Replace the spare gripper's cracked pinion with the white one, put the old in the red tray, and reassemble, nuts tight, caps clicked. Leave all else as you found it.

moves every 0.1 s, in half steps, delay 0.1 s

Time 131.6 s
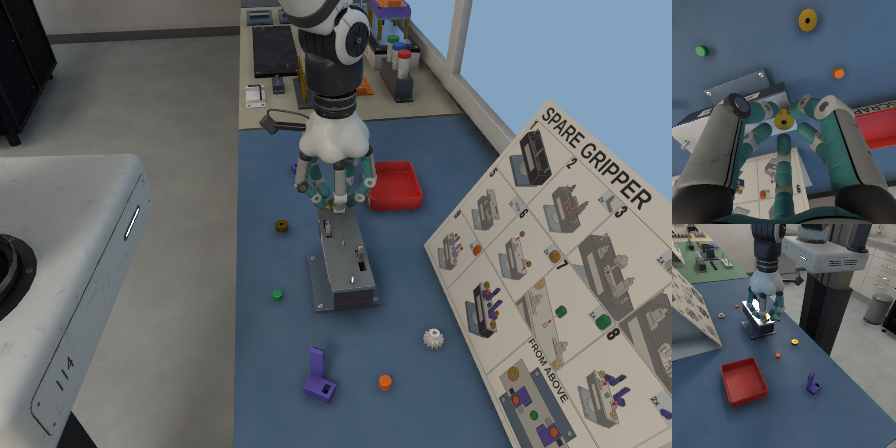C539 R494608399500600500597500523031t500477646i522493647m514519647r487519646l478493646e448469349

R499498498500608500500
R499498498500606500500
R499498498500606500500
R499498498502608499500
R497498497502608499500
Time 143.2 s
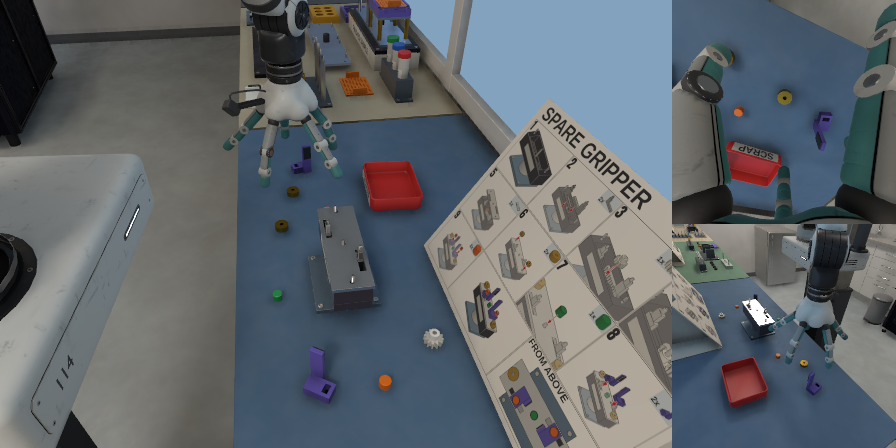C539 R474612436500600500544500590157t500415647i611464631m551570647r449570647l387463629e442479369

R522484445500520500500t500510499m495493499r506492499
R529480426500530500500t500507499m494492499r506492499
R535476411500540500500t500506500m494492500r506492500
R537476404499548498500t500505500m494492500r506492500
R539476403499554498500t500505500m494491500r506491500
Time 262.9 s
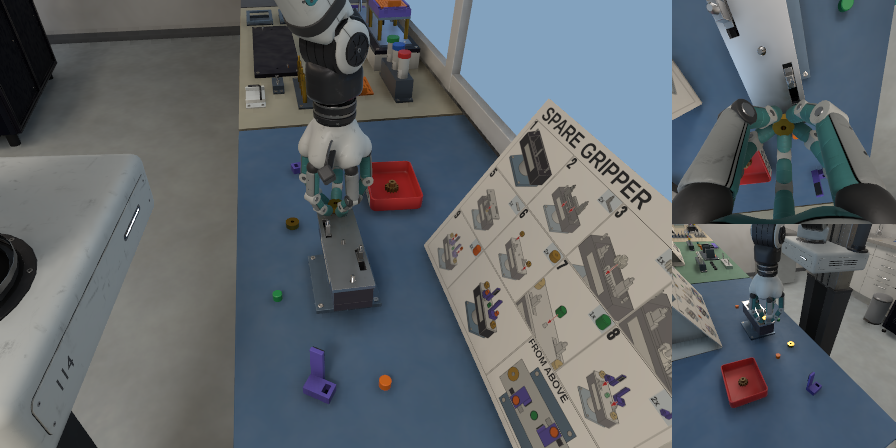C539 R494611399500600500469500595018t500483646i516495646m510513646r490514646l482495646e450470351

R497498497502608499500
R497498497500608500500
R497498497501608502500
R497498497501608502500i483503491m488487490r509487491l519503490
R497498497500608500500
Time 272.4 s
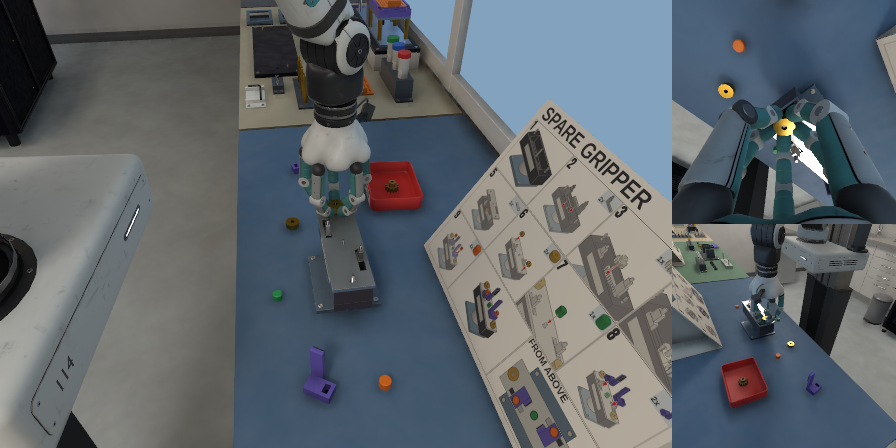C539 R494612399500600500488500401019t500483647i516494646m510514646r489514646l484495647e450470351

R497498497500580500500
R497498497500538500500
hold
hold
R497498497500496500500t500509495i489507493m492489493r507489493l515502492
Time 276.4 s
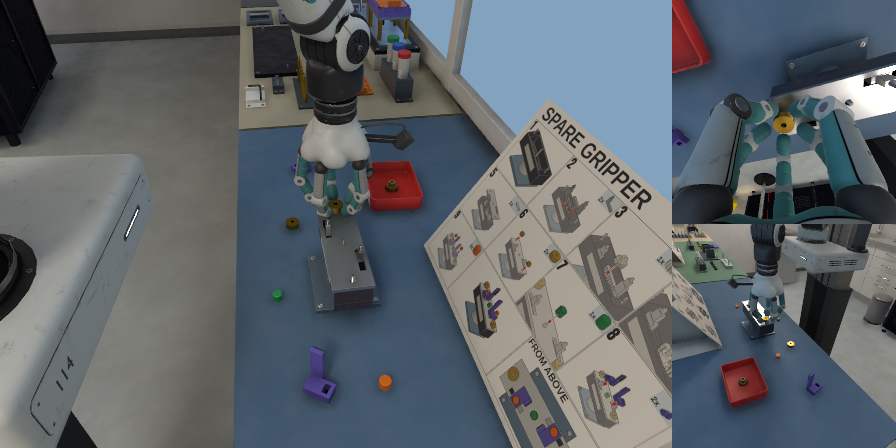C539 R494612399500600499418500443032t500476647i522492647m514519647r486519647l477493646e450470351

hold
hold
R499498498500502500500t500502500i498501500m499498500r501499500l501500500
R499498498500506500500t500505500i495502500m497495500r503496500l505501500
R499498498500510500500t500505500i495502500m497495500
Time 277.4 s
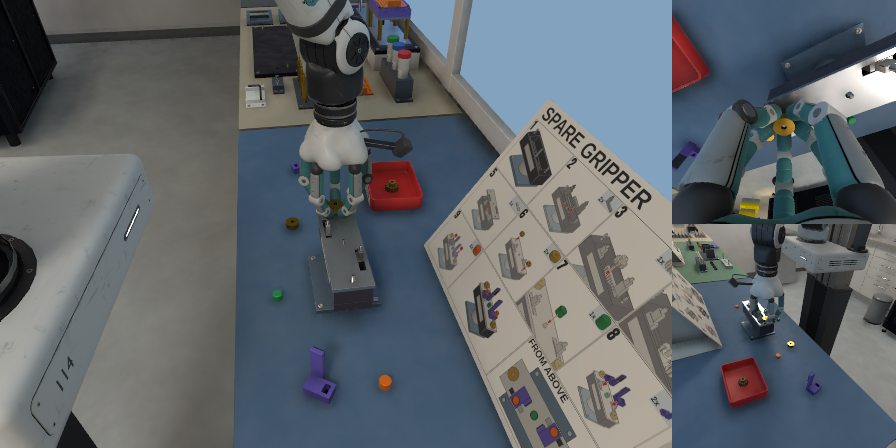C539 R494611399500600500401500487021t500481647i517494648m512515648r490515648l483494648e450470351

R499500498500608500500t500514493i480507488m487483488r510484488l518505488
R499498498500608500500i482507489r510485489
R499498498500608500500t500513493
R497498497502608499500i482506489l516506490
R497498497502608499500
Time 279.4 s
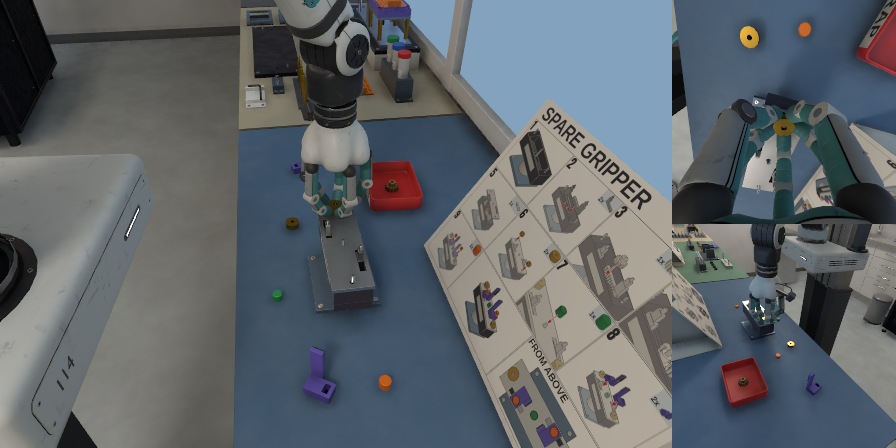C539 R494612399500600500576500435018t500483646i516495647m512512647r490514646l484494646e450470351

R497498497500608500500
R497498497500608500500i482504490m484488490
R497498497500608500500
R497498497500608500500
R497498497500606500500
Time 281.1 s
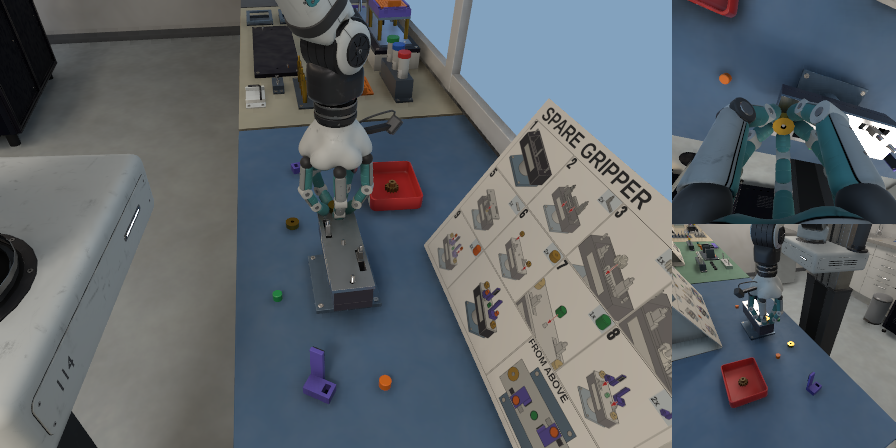C539 R494611399500600500464500407023t500481646i519495647m512514647r488515647l481493647e449470350

R499490498500394500500t500496500i505497499m502505500r498504500l496500500
R499496498500392500500i504498500
R499498498500392500500i501499501
R499498498500394500500r500501500
R499498498500394500500
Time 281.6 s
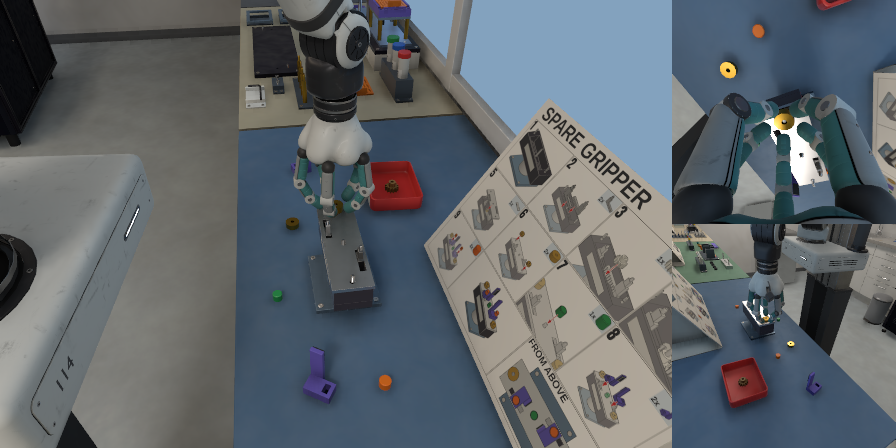C539 R494610399500600500557500418031t500476646i523492647m514519647r486519647l478492646e449469350

R499498498500392500500
R499498498500392500500m499500500
R497498497500394500500
R497498497500394500500
R499498498500392500500
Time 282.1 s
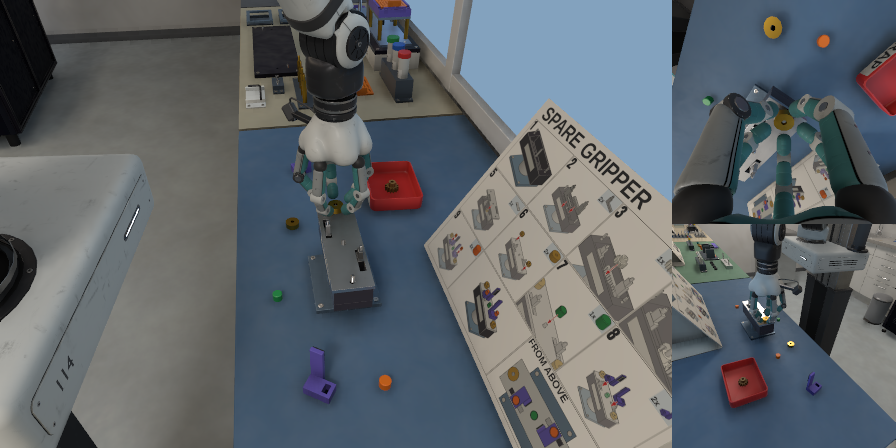C539 R494610399500600500600500502031t500476646i522492647m514519647r486519647l478493646e449469350

R499498498500392500500
R499498498500394500500
R499498498500394500500
R499498498500392500500
R497498497500392500500
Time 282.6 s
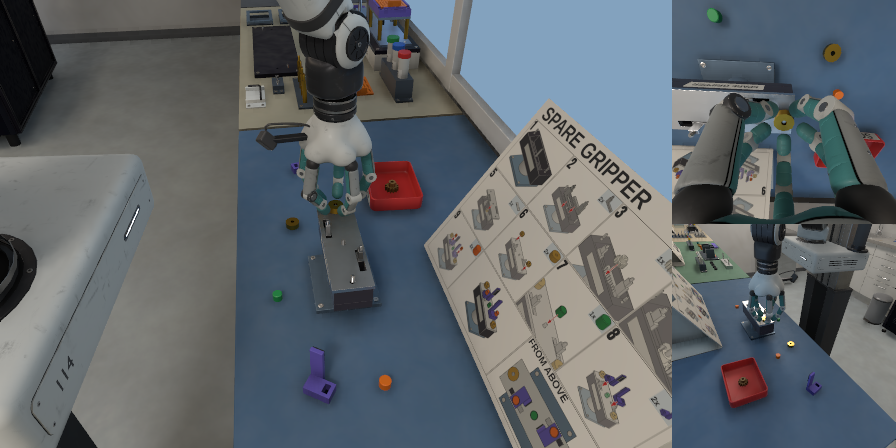C539 R494610399500600500553500585031t500476646i522492647m514519647r486519647l478493646e449469350

R497498497500394500500
R499498498500394500500
R499498498500392500500
R499498498500392500500
R497498497500394500500
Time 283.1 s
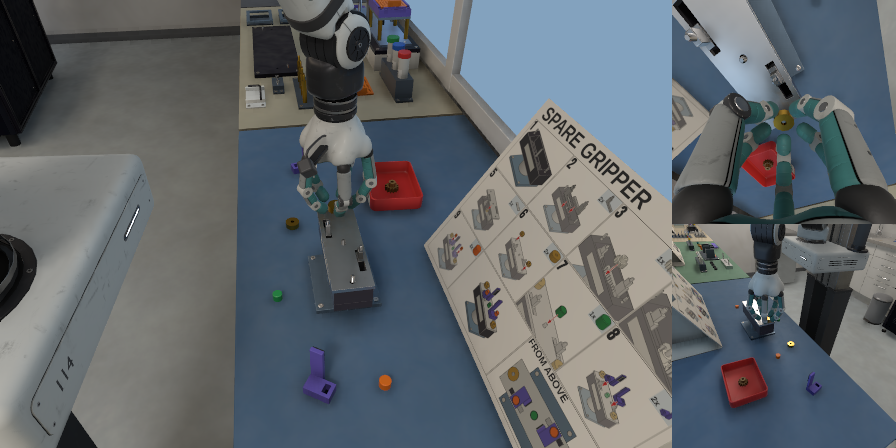C539 R494610399500600500457500590031t500476646i522492647m514519647r486519647l478493646e449469350

R497498497500394500500
R499498498500392500500
R499498498500392500500
R499498498500394500500
R497498497502394499500
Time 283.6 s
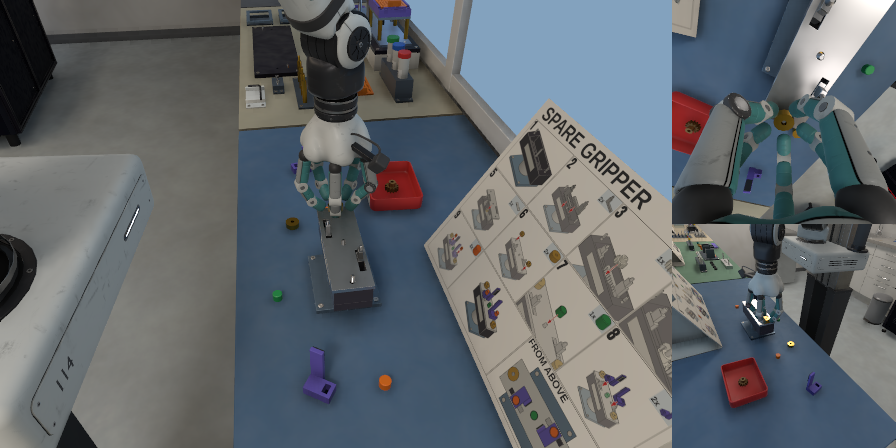C539 R494610399500600500401500514031t500476646i522492647m514519647r486519647l478493646e449469350

R497504497502398499500
R497512497500408500500
R499512498500436500500
R499504498500470500500
hold
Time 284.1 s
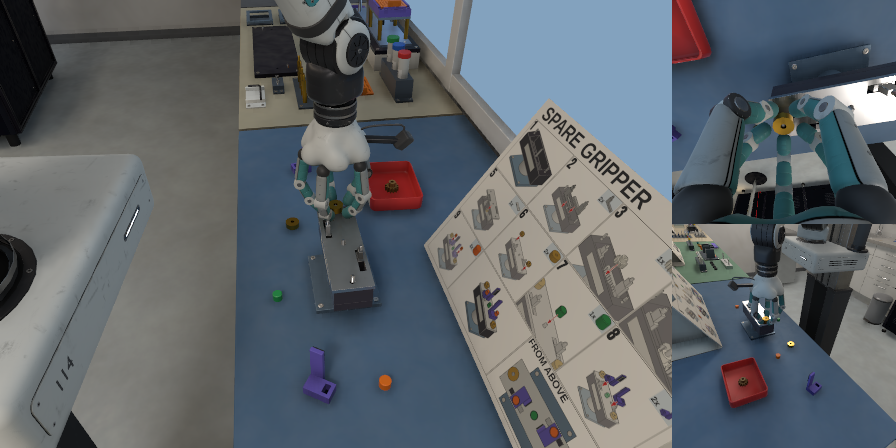C539 R494612399500600500419500442031t500476646i522493647m514519647r486519647l478493646e450470351

hold
Rt500499500i499501499m500499500
R499498498500502500500t500503500i495502499m498496500r502497500l503501500
R499498498500506500500t500504500i495502500m497496500r503496500l504501500
R499498498500510500500m497496500r503496500l504502500
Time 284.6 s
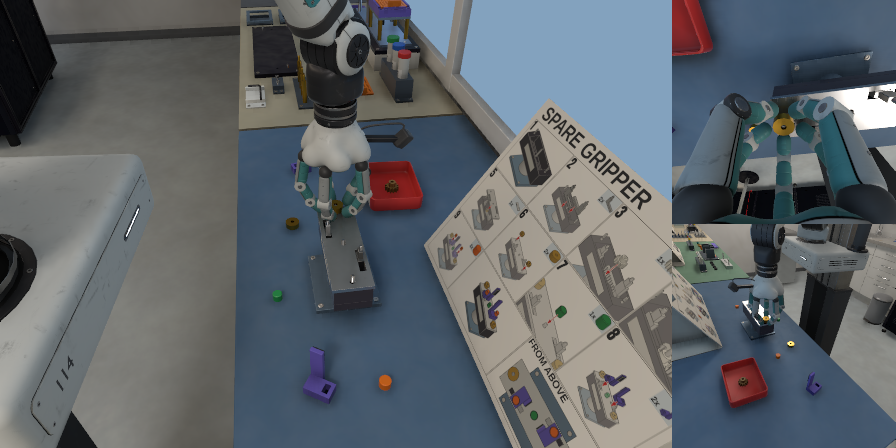C539 R494612399500600500418500442026t500479646i519494647m512517647r487517647l480493646e450470351

R497498497502522499500t500504500i495502500m497495500r503496500l504502500
R497498497502556499500t500504501i500500499m497495500r502498500l504502501
R499500498500588500500t500504500m499499499r500500499l502501500
R499500498500604500500t500503498i492504496m495495496r504494496l506501496
R499500498500608500500t500507495i485505493m490490492r508488493l513502492
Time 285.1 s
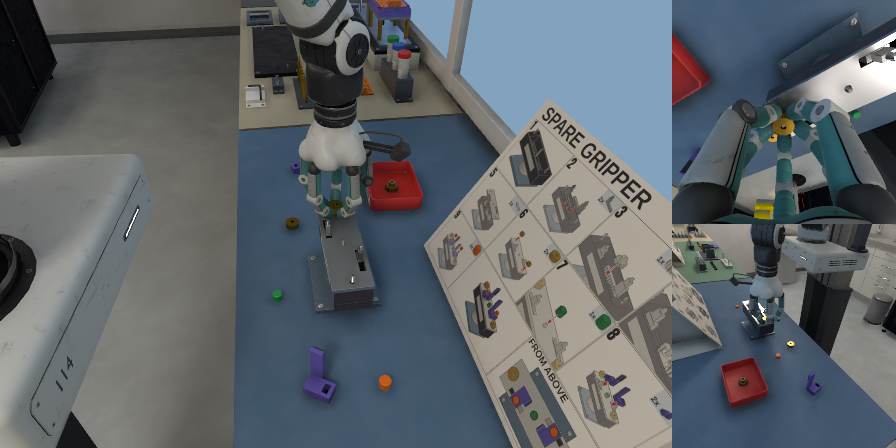C539 R494612399500600500400500497020t500482647i518494646m511513647r489515647l482496647e450470351

R499500498500608500500t500511492i480507489m486484488r512483489l519504488
R499498498500608500500t500511493m487486489r511485490l519503489
R499498498500608500500t500511494
R499498498502606499500i482505490
R499498498502606499500
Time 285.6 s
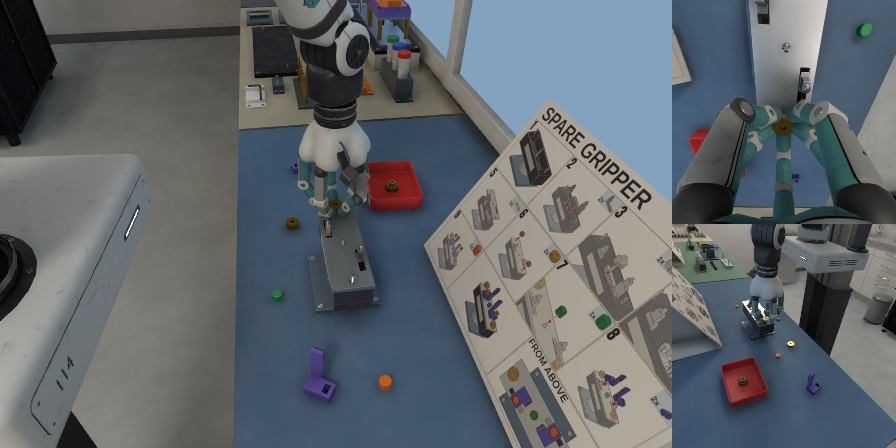C539 R494612399500600500443500582018t500482645i516495646m511512646r490514646l483496646e450470351

R500498497500608500500
R500498497500608500500
R499498496500608500500m486488490l519502490
R499498496500608500500
R499498496500608500500
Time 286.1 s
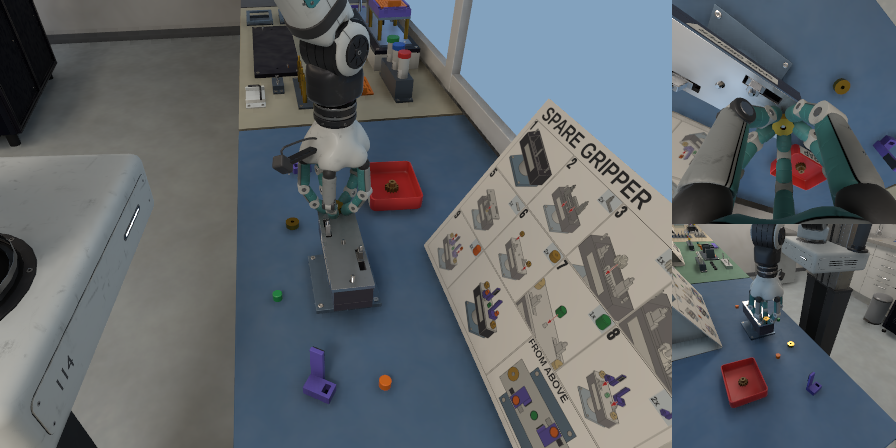C539 R494612399500600500537500593018t500482646i516494646m511512646r490514646l483496646e450470351

R497498497500608500500
R497498497500608500500m485488489l519501489
R497498497500608500500
R497498497500608500500m483490489r508485491l520498489
R497498497500610500500i485510490m479492489r505483491l520496489
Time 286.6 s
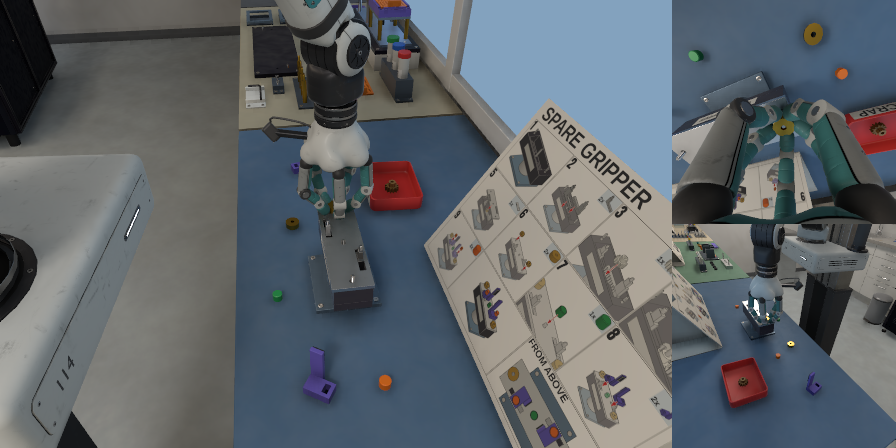C539 R494612399500600500598500520018t500483645i512490646m514509646r495517646l483496646e450470351

R499498496500610500500i488512491r502481490
R499496496500608500500i489514492m478495490r501480491
R498496494500608500500i490515492m477496490r500479490l521496489
R496498495500610500500i491518493r496478491l522493489
R496498495500610500500i492519492r494478491l522492489
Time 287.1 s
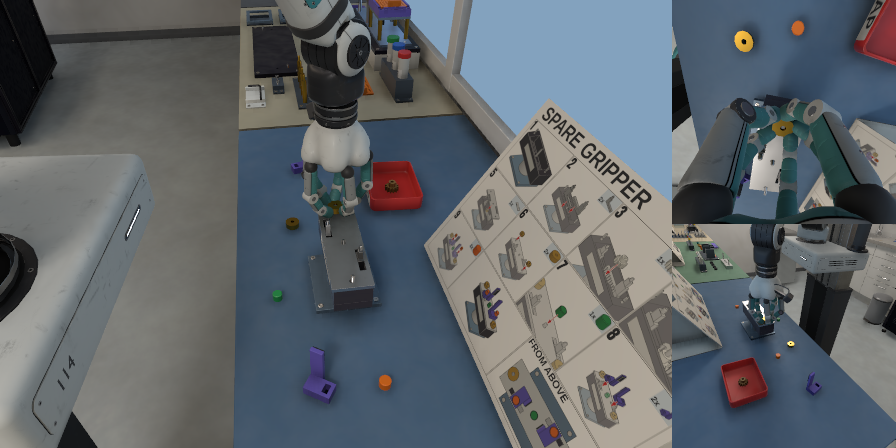C539 R495612399500600500570500429017t500483645i511489645m512510646r498517645l482498646e450470351

R496496495500610500500t501511494i492520492r494477491l522491489
R495498497500612500500
R495498497500612500500
R492498496498610501500t501511494i491511493m481495491r494476491l522500488
R494498499500610500500t501512494i489506493r496479491l522501488
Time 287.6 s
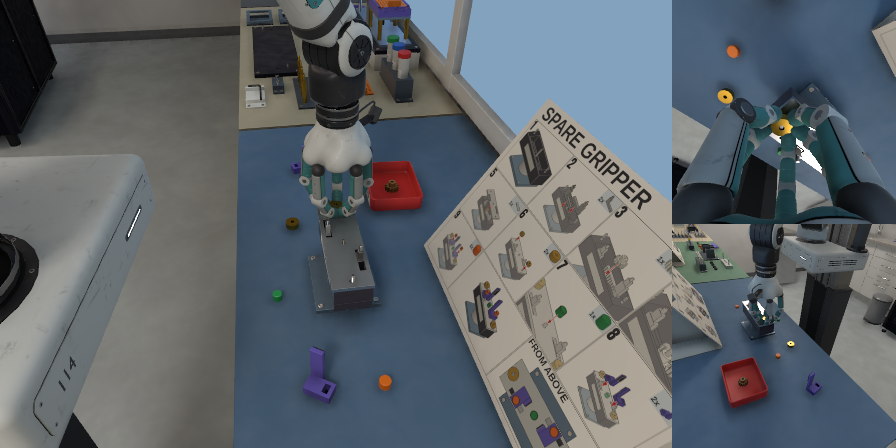C539 R495612398500600500479500402017t500482646i515503645m507513646r495515645l486486645e450470351

R494498499500584500500t501512493i489500495m486491491r497479491l517512489
R493498501500542500500t501513493i483497491m487491492l516513490
Rm496483491r500482492l516512490
hold
Rt501513493i483500490m495484491r502484492l516509490
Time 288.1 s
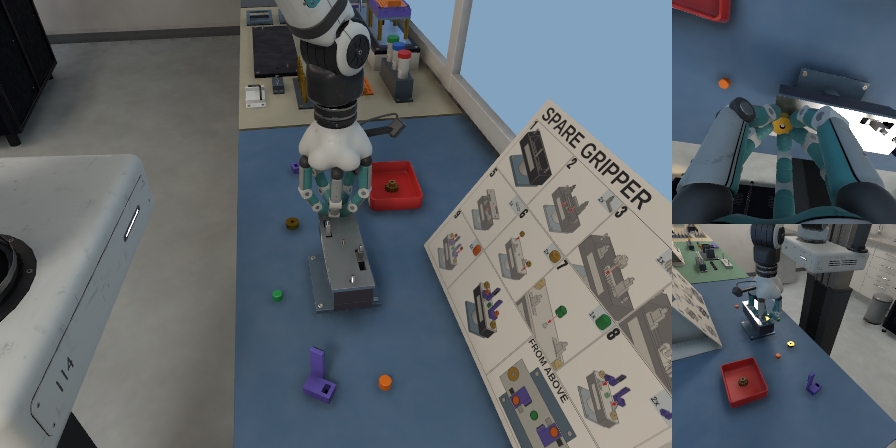C539 R494612398500600500444500417018t500481646i516502645m506514646r491513646l485489646e450470351

R498500501500498500500t500506497i491499496m498492496r501493497l507506496
R498498501500496500500t500500499i499500500m499500500r501500500l501500500
R498498501502494499500t500499500i501500500m500501500r499500500l499500500
R498496501502488499500r499500500
R497492500500462500500t500499500i500499499m500500499r499500499l499500499
R499486498500424500500t500498500i500498500m500500499r499500499l498500500
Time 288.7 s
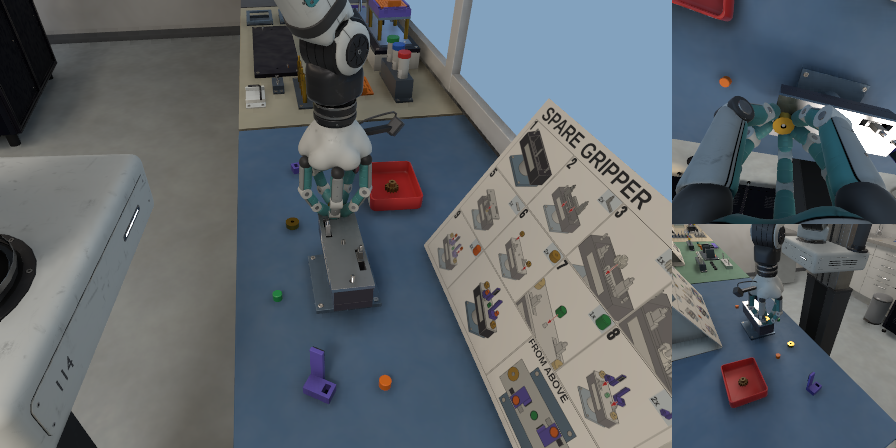C539 R494611399500600500451500413022t500479647i518503646m507517647r490515647l484489646e450470351

R499486498500400500500t500496500i502497499m502502499r497502499l497499500
R499492498500392500500t500498500m502502499r498502500
R499496498500392500500i502499500
R499498498501394502500i503496501m504502501r498502501l498502501
R499498498501394502500i502494501m505501501l497503501
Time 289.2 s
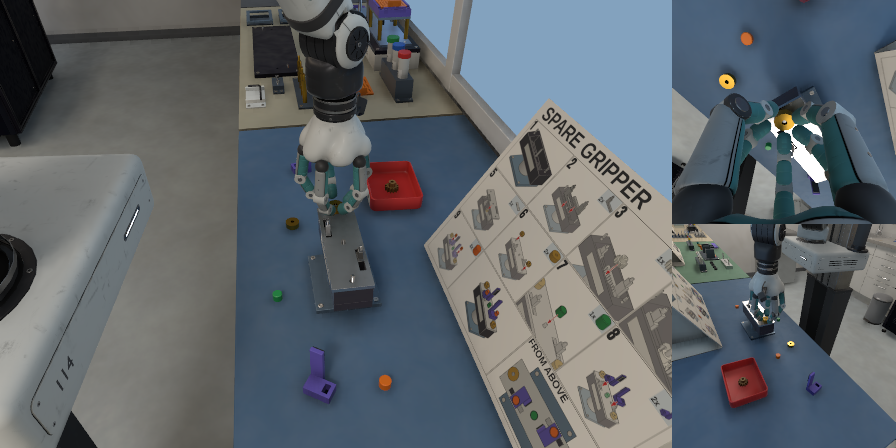C539 R494610399500600499540499408027t500476647i521501645m508519646r488517646l481488646e449469350

R499498498502392499500i502494501l497504501
R499498498502392499500i501496501r499501500
R497498497500394500500m501500500
R497498497500394500500
R499498498500392500500i500499500
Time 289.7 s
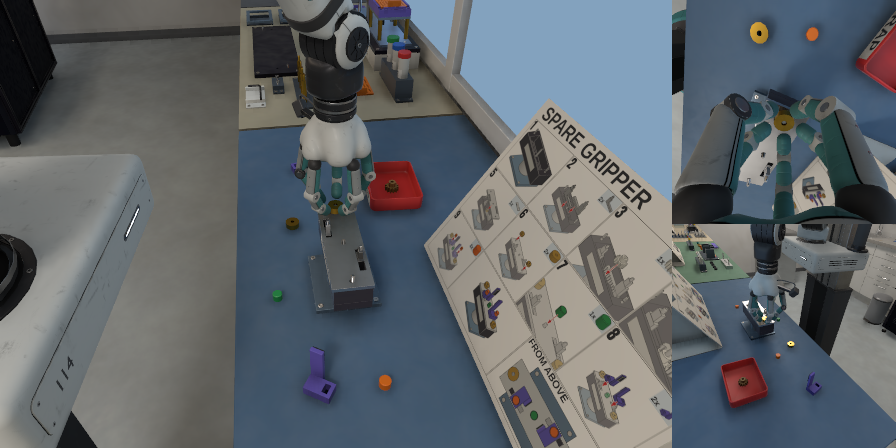C539 R494610399500600500598500482031t500476647i523494647m513519646r486519646l478492647e449469350

R499498498500392500500m501500500
R499498498500394500500
R499498498500394500500
R499498498500392500500
R497498497500392500500
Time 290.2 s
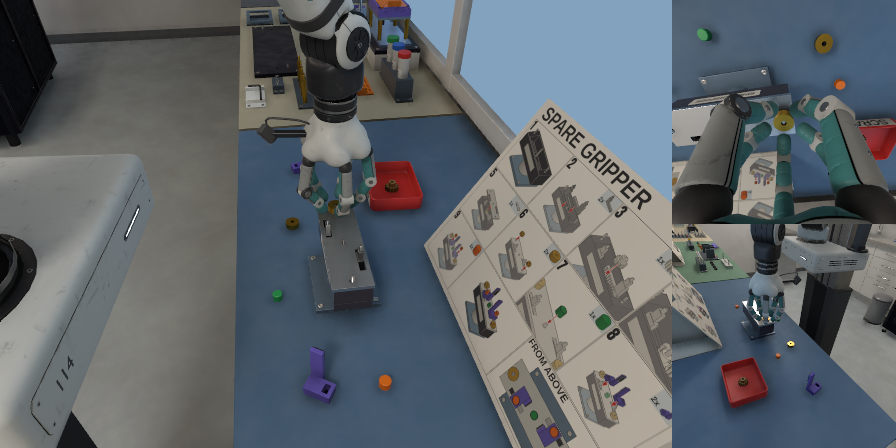C539 R494610399500600500569500573031t500476647i522493647m514519646r486519646l478492647e449469350

R497498497500392500500
R499498498500394500500
R499498498502394499500
R499498498502392499500
R497498497500392500500
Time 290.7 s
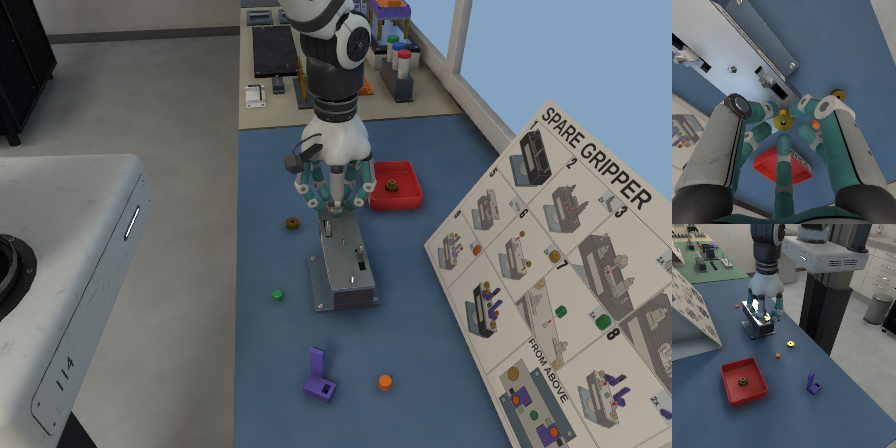C539 R494610399500600500477500597031t500476647i522493647m514519646r486519646l478492647e449469350

R499498498500394500500
R499498498500394500500
R499498498500392500500
R497498497500392500500
R497498497502394499500
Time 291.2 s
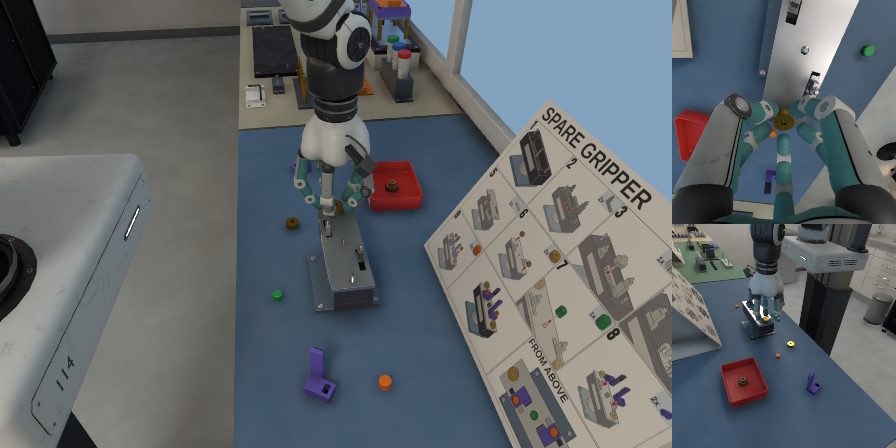C539 R494610399499600500406500533031t500476647i522493647m514519646r486519646l478492647e449469350

R497498497502394499500
R499502498500398500500
R499510498500408500500
R499512498500436500500
R497506497502470499500
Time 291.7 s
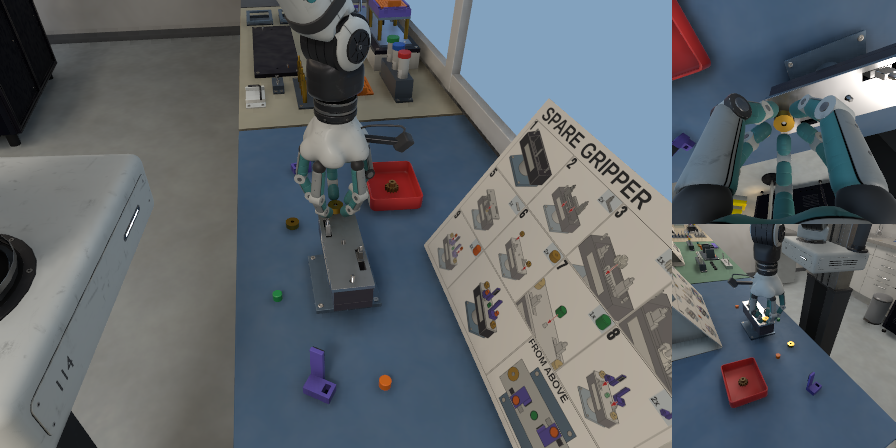C539 R494611399500600500415500447031t500476647i522493647m514519646r486519646l478492647e450470351

hold
R497498497500500500500
hold
Rl501501500
R499498498500502500500t500504500i496501500m498497500r502497500l504502500
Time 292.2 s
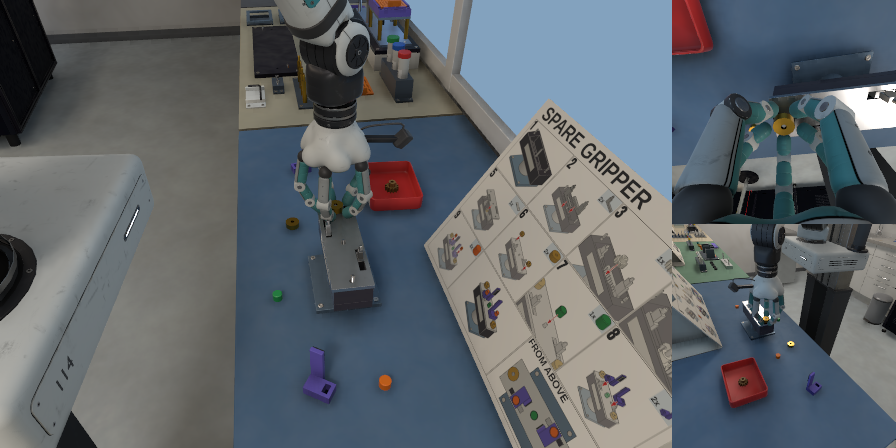C539 R494612399500600500419500441031t500476647i522493647m514519646r486519646l478492647e450470351

R499498498500504500500t500505500i495501500m497496500l505502500
R499498498500508500500t500505500i495501500r503496500l505502500
R497498497500514500500t500505500i495502500m497496500r503496500l506502500
R497498497500540500500t500505500i499500500m497496500r503496500l501500499
R497500497500578500500t500501499i498501499m499499499r501499499l503501498
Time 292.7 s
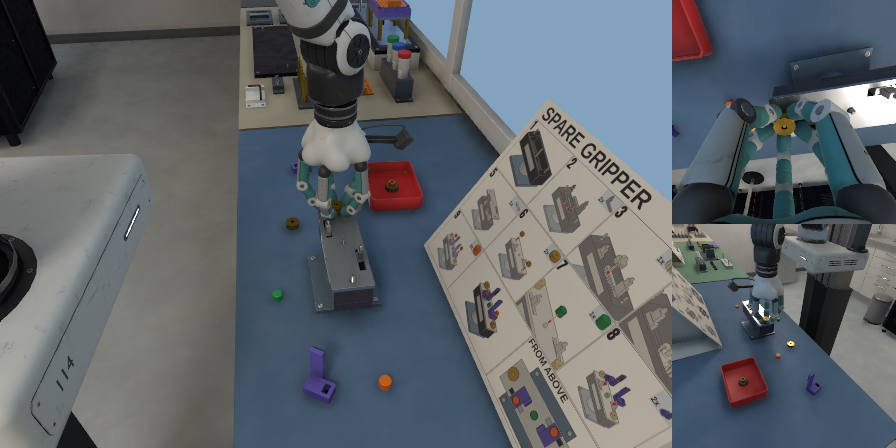C539 R494612399500600500414500449021t500482647i518494647m512516647r489515647l482495648e450470351

R497500497500602500500t500511494i485506491m490488491r508488492l517505490
R497500497500608500500t500520487i473510482m482479481r515477482l528508482
R497498497500608500500t500526483i468513475m479474476r517471475l534508475
R497498497500610500500i470516475r514469475l534504475
R497496497500610500500i473520476m475479477r511468476l534498477
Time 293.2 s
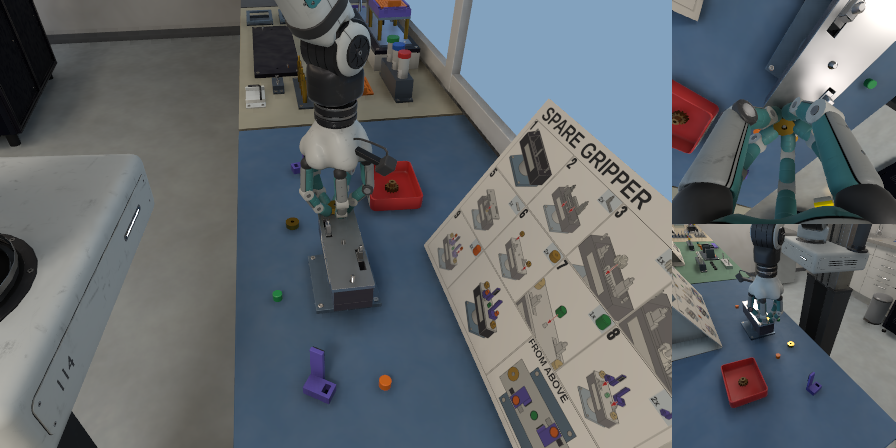C539 R494612399500600500408500538018t500484646i512488645m515509645r496516645l485503645e450470351

R496496495500610500500t500523484i474523476m471482477r508468477l532491479
R493496495500610500500i476526477m468486477r505467477l531485480
R497496500500610500500i478525478m469490480r503466477l534478479
R500494500501610502500t501523485i482527480m469495483r501465477l535470478
R503494503503612500500t501522485i483528480m470498485r498463477l535464478
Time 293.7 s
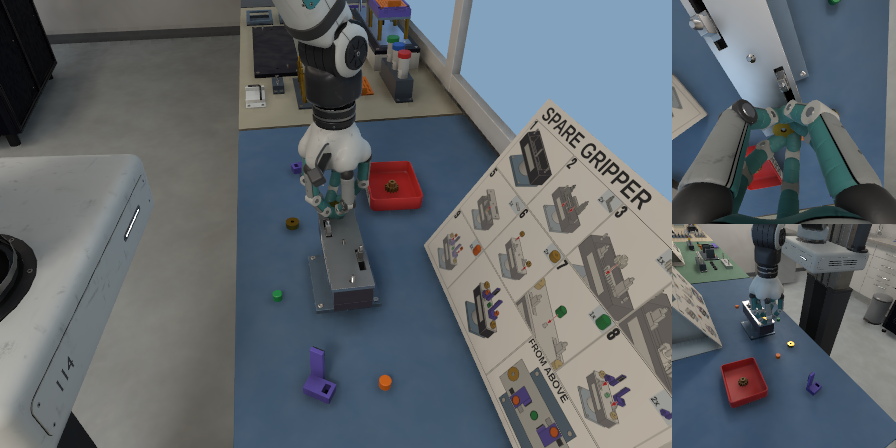C539 R493613398500600499482501598013t500486644i507489643m513499641r503517643l487516641e450471351

R507492502503612497500t501521486i480518480m472503489r497467481
R511492501503610497500t500520487i478512481m482488484r503475484l531482482
R515494496502610499500
R515496493503612500500
R509500492500584500500t500520486i478515479m480491485r499481488l526483485
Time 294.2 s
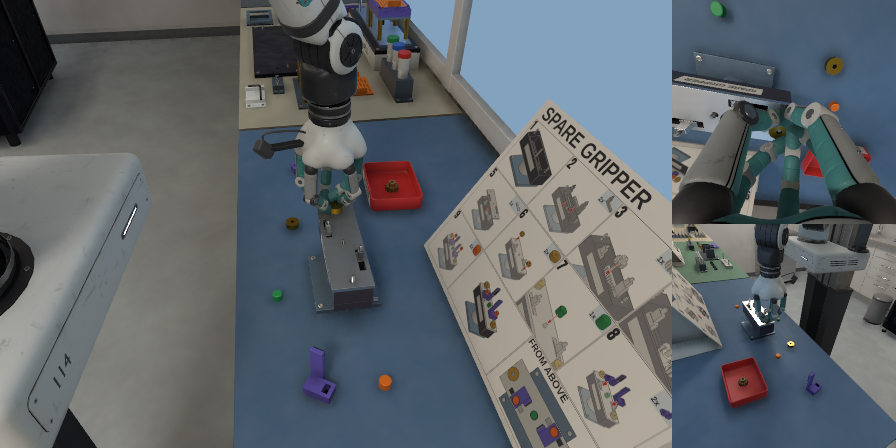C539 R493612400500600500573500568010t500486645i506489643m513497639r509507637l492517638e450470351

R505500491500540500500t500522485r498482489
Rt500523485
Rt500498501i507508503m495516508r481504511l496480509
Rt500499501i507505503m495513508r484504511l497483509
Rt500497500i509504502m499518507r481510509l487483508
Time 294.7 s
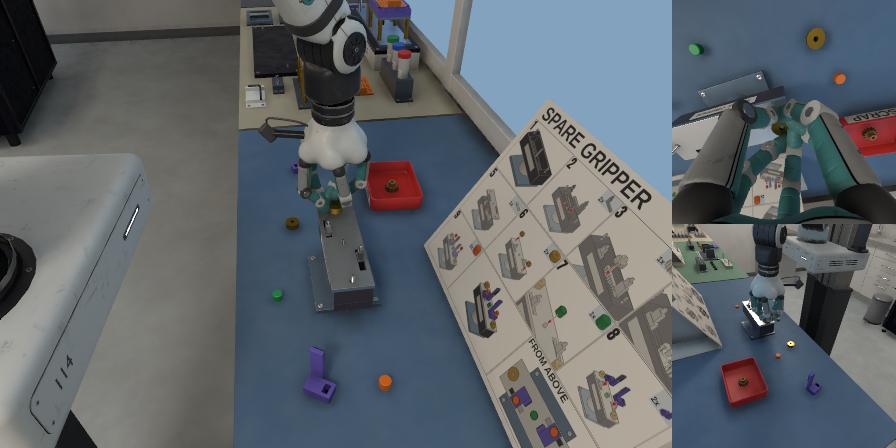C539 R494611399501600501589499546015t500481647i511487646m515499642r508510640l492514640e449470350

Rt500496499i511503500m501517503r481509506l483481506
R498510491t500495498m502514501r483509504l479479505
Ri507502500m501508501r489505502l481480505
Rt500498500i503501500r494502500l495491501
Rl501497500
